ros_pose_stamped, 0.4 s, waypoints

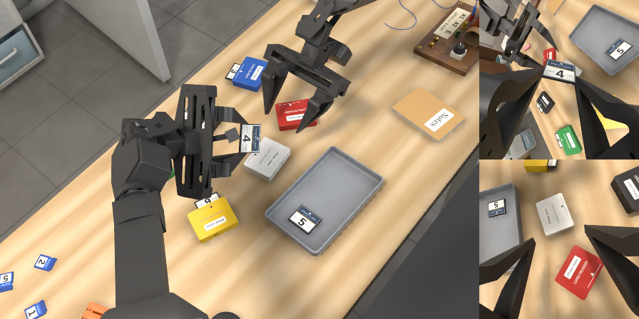R 470 -83 61, 1 61 -79, 100 0 1, 66. L 446 49 162, -3 -73 -68, -40 64 -66, 42. Camera 81 352 790, 44 -36 -82, -74 -66 -11
right_pose: {position: {x: 0.4698, y: -0.0831, z: 0.0609}, orientation: {x: -0.667, y: -0.671, z: -0.233, w: 0.225}}
right_gripper: {position: 0.0660}
left_pose: {position: {x: 0.4457, y: 0.0494, z: 0.1621}, orientation: {x: 0.179, y: -0.900, z: 0.385, w: 0.095}}
left_gripper: {position: 0.0418}

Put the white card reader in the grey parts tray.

right_pose: {position: {x: 0.4710, y: -0.0721, z: 0.0618}, orientation: {x: -0.626, y: -0.703, z: -0.229, w: 0.246}}
left_pose: {position: {x: 0.4457, y: 0.0494, z: 0.1622}, orientation: {x: 0.182, y: -0.900, z: 0.385, w: 0.098}}
left_gripper: {position: 0.0323}
